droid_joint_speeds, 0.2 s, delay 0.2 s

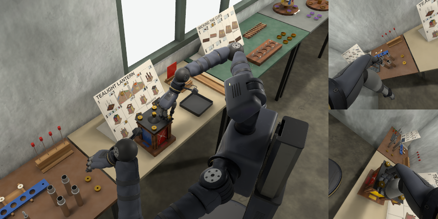R joints 113 60 -110 122 108 -48 -14, 432 -140 188, 0 0 -100, 34 94 0, 16, tips 15 31 124, 23 61 125, 6 62 125, -11 43 56, -22 42 51. L joints 67 63 -18 119 76 -114 37, 443 343 347, 0 0 -100, -100 0 0, 96, tips 15 12 123, 21 -106 124, 4 -106 125, -13 -107 122, -28 -104 102. Torso joints 604. Base. Camera -26 826 1287, 32 -64 -70, -90 -45 0

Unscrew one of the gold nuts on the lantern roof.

[-0.31, -0.41, 0.32, -0.61, 0.56, -0.96, -1.61, 0.99, 0.000, 0.000, 0.000, 0.000, 0.000, 0.000, 0.000, 0.000, 0.000, 0.000, 0.000, 0.000, 0.000, 0.000, 0.000, 0.01, 0.00, 0.00, 0.00, 0.00, -0.01, 0.01, 0.00, 0.000, 0.000, 0.000, 0.000, 0.000, 0.000, 0.000, 0.000, 0.000, 0.000, 0.000, 0.000, 0.000, 0.000, 0.000, -0.001, 0.000, 0.000, 0.00]
